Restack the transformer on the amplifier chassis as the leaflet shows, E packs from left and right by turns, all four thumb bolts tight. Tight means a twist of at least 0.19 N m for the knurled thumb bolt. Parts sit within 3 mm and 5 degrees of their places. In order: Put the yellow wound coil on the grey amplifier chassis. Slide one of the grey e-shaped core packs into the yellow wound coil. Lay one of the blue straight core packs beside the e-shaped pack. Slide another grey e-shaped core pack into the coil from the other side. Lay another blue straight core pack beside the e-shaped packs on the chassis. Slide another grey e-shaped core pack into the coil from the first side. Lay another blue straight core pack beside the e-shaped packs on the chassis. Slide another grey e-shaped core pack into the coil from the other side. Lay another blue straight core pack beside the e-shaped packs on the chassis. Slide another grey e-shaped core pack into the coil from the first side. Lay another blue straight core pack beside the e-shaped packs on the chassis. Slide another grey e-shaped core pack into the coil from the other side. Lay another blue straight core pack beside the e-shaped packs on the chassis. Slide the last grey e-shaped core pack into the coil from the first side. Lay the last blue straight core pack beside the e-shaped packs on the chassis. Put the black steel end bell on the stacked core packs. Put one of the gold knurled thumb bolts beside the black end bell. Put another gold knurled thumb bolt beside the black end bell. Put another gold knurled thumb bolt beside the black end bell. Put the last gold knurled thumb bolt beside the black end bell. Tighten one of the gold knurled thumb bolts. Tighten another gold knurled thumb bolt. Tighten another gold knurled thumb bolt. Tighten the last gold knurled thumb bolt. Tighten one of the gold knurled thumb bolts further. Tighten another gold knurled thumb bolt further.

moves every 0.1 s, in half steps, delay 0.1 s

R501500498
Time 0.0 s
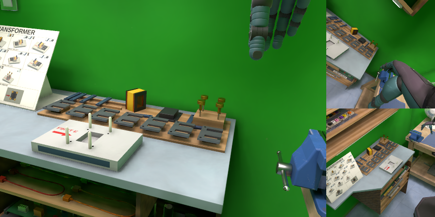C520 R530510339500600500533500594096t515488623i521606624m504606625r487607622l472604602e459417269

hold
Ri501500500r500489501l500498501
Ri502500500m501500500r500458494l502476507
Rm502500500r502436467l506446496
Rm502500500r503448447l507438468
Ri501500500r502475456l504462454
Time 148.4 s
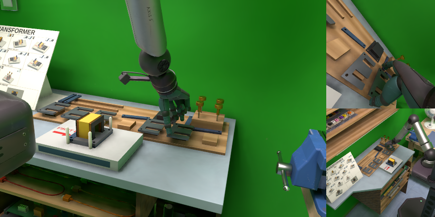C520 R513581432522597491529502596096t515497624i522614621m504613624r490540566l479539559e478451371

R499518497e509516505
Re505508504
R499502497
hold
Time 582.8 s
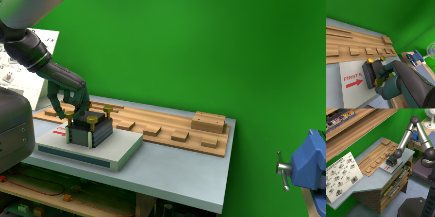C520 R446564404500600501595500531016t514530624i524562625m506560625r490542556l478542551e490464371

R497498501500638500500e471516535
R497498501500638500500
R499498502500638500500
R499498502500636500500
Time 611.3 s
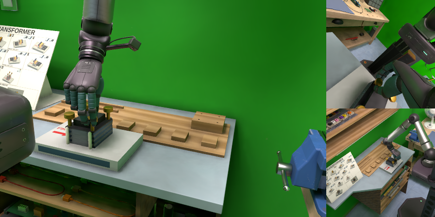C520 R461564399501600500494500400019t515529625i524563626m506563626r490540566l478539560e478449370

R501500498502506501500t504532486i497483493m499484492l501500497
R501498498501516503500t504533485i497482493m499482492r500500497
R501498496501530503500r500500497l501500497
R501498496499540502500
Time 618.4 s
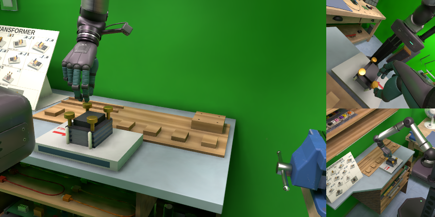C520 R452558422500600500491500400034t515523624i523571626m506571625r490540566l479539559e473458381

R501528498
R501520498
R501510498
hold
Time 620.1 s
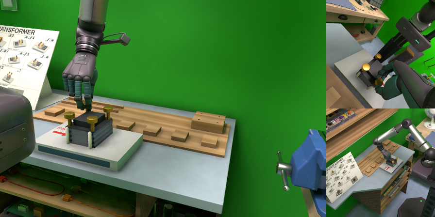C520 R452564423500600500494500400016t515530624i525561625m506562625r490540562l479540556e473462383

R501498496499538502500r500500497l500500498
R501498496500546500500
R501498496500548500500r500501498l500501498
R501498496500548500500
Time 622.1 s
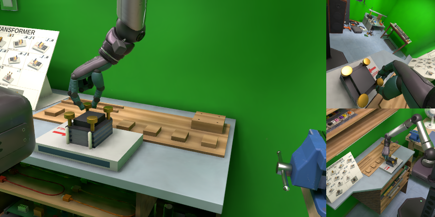C520 R452564422500600500400500491015t511531623i524560625m505563626r490542556l478542551e488454364

R501498498500532500500t511532486m500482491
R501498498500522500500
R501498498500518500500
R501498498500518500500
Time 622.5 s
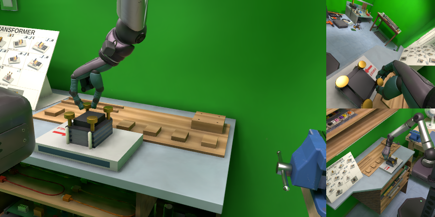C520 R452564422500600500401500513015t511531623i525560625m506563626r490543556l478542551e488451361

R501498498500518500500t513532486i496483493
R501498498501516498500
R503498499501516498500
R503498499500518500500
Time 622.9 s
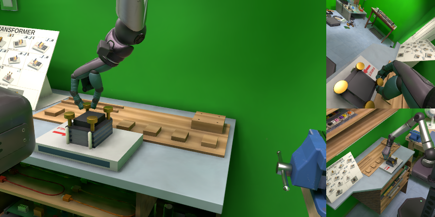C520 R452564422499600500403500522015t511531623i525559625m507563626r490543556l478542551e488449359

R503498499500518500500
R503498499500518500500t514532486
R503498499500518500500
R501498498500518500500
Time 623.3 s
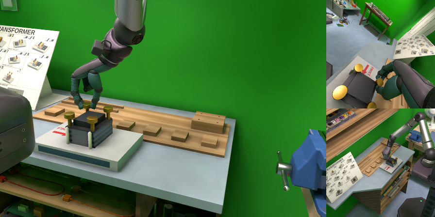C520 R452564422500600500405500532015t512531624i525560625m507563626r490543556l478542551e488448358

R501498498503516499500
R501498498501518498500t515533485
R503498499500518500500
R503498499500518500500
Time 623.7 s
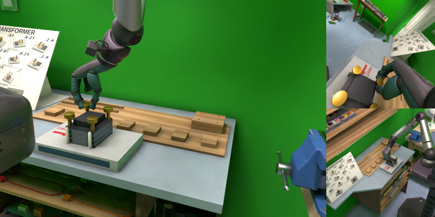C520 R452564422500600500409500541015t512531624i525560625m507563625r490543556l478542551e488447356

R503498497500518500500
R501498496500518500500
R501498498500496500500
hold
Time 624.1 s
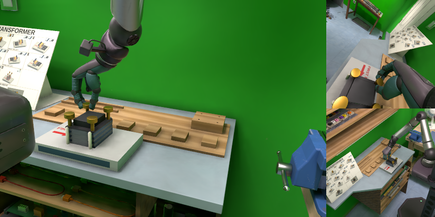C520 R452564422500600500414500550015t514531624i525560625m507563626r490543556l478542551e488446355

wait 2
Rt513532485i495482492
Rt508519494i497490497m499489496
Rt501502500i500499500m500499500
Rt499498500i501502500m500502500
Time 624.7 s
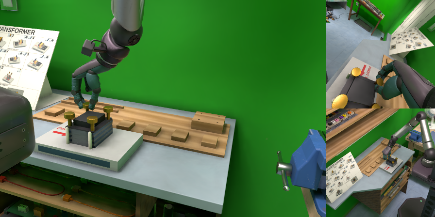C520 R451564422499600500411500546016t515531624i523560625m506563625r490543556l478542551e488447356

Rt500496500i501504500m500504500
Rt500492499i500510499m500508499r500499502l500499501
Rt500493500i500510499m500508499r500498504l501498503
Rt500496500i499508499m500504499l501497504
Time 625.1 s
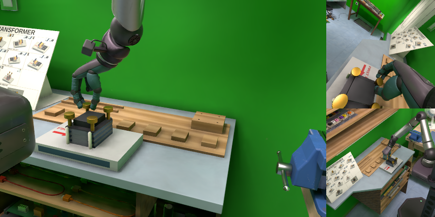C520 R452564422500600500412500547025t515527624i525565626m506568626r490543556l478542551e488447355

Ri499502500r500499506l500499505
Rm500498500
Ri499498501r500500504l501499503
Rl501500502
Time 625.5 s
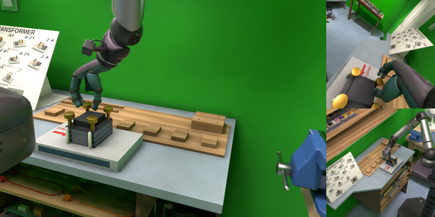C520 R452564422500600500412500547035t515522624i524572625m506572625r490541563l478539557e488447355

Rr500500502
Rr500500502l500500501
Rl500500501
R499488497
R499466497500498500500
R496454492500480500500
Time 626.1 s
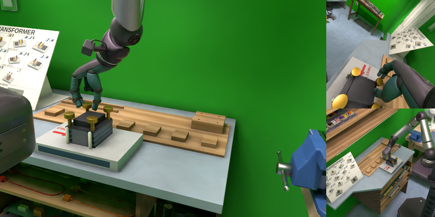C520 R452564422500600500411500547033t515522624i523571626m506571625r490540566l479539559e488446355

R494464479500444500500
R490482467500408500500
R488496460500384500500
R487500458500372500500
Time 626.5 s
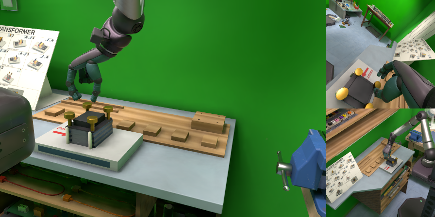C520 R451558420500600500402500520033t515522624i523571626m506571625r490541566l479539559e487445355

R486500455500368500500e477528562
R486498455500368500500
R486498455498368499500
R487500458499372497500
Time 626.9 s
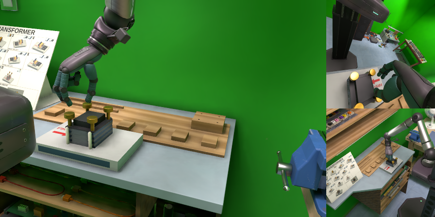C520 R448558412500600501417500444033t515522624i523571626m506571625r490541566l479539559e484450365

R487500462499382497500
R490504467500402500500
R491510476500430500500
R495518484500458500500
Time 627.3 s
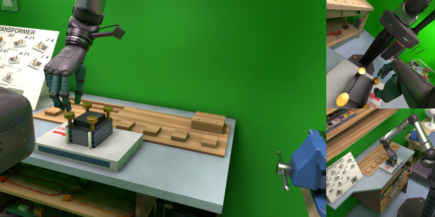C520 R446558406500600500476500403033t515522624i523571626m506571625r490541566l479539559e477450372

R499526491
R501528496
R501524498500498500500
R501516498
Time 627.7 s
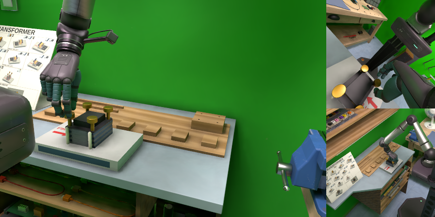C520 R446562404500600500494500400033t515522624i523571626m506571625r490541566l479539559e476452375

hold
hold
hold
Rt500503501i500494500m500496501
Rt500511501i500487500m500489501
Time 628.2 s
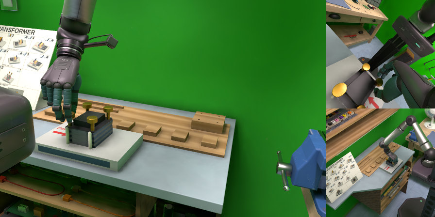C520 R446564404500600500495500400033t515522624i523571626m506571625r490541566l479539559e476453376

Ri500487499m500488500
Rt500511499i500493499m500494499
Rt501506498i499495498m500496498
Rt502519493i498489496m499491495r500500498l500500498
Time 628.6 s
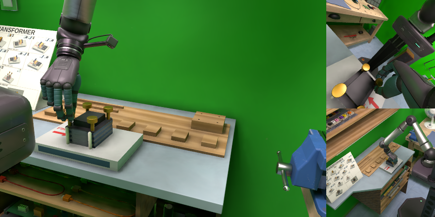C520 R446564404500600500495500400019t515529625i524562626m507563626r490541566l479539559e476453376

Rt504530488i497483494m499485493r500500497
Rt504534485i497481493m499483492l501500497
R499498497500502500500m499483492r500500497
R499498497500510500500r500500497l501501497
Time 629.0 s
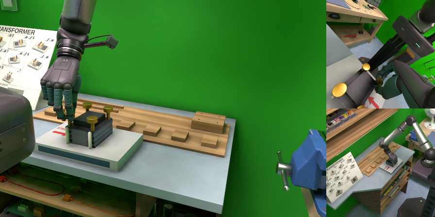C520 R446564404500600500495500400016t515531624i525561626m506562625r490540563l479539557e476453376

R501498496500520500500i496481492
R501498496500532500500r500500497l500500498
R501498496500542500500l500500498
R499498497500546500500i495482493r500501497l500500498
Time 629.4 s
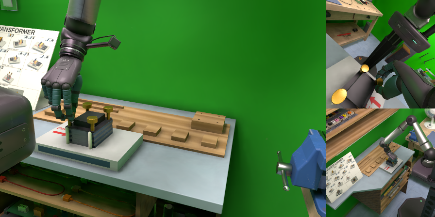C520 R446564404500600500481500402015t513531624i525560625m505562625r491540560l479540554e477453375

R499498497500548500500
R499498497500548500500t509532486i496484494r499501498l500501498
R496498499500548500500
R496498499502540501500
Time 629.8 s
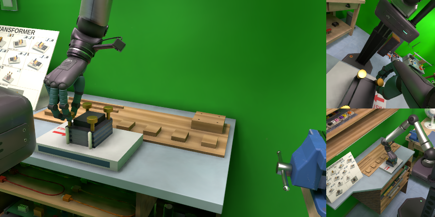C520 R446564404501600499454500411015t510531624i524559625m505563625r490541557l479540552e480453372

R498498499502530501500t512532487r500501499l500501499
R498498499502520501500
R498498499500518500500
R498498499500516500500t513531487m500484493r500501499
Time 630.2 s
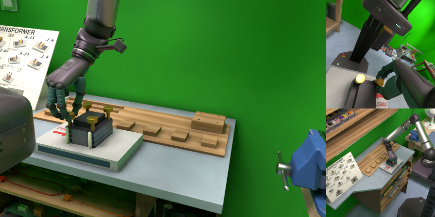C520 R446564403500600500439500421015t510531624i524559625m506563625r490542556l478541551e483452369

R498498499502516501500
R498498499502516501500
R498498499502518501500t514530488
R498498499500518500500i496485494
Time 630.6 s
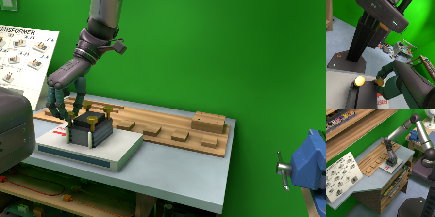C520 R446564403500600500431500427015t510531624i524559625m507563626r490543556l478542551e484452367

R498498499500518500500
R498498499500518500500
R498498499502516501500t515530488
R498498499502518501500
